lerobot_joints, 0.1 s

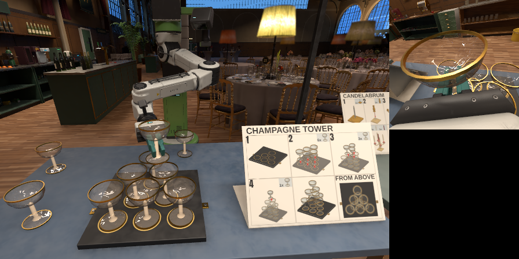R joints -37 77 98 96 -6 -79 87, 1008 -7 203, 88 33 -34, 35 -94 0, 15. Torso joints 413. Base. Camera 1528 77 487, -92 5 -38, 6 100 -1
{"j1.pos": -37.3, "j2.pos": 77.4, "j3.pos": 98.2, "j4.pos": 95.8, "j5.pos": -5.7, "j6.pos": -79.0, "j7.pos": 86.6, "grip.pos": 16, "t1.pos": 413.3, "forward.pos": 0.0, "left.pos": 0.0, "turn_left.pos": 0.0}

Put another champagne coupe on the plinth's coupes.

{"j1.pos": -36.6, "j2.pos": 77.4, "j3.pos": 98.0, "j4.pos": 95.4, "j5.pos": -5.7, "j6.pos": -78.8, "j7.pos": 86.9, "grip.pos": 0, "t1.pos": 413.4, "forward.pos": 0.1, "left.pos": -0.1, "turn_left.pos": 0.0}
